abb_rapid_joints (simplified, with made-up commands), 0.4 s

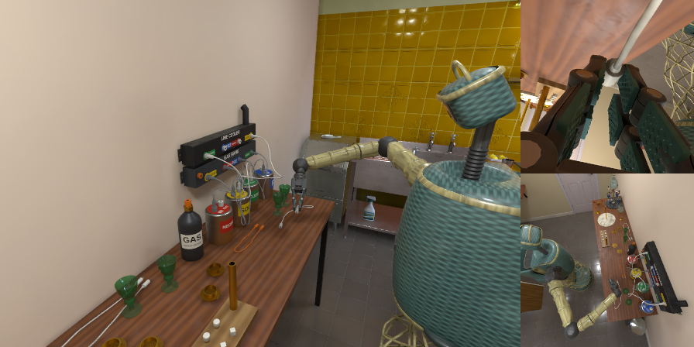R joints 105 69 64 104 -40 -68 -86, 649 -300 152, -20 69 -69, -96 -27 1, 15. Torso joints 684. Base. Camera 257 916 804, 42 -84 -35, -89 -45 1
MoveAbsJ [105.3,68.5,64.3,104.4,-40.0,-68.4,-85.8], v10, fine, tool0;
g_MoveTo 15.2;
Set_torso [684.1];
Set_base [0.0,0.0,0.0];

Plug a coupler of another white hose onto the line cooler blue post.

MoveAbsJ [114.5,66.4,66.2,110.3,-42.9,-65.2,-63.9], v300, fine, tool0;
g_MoveTo 0.0;
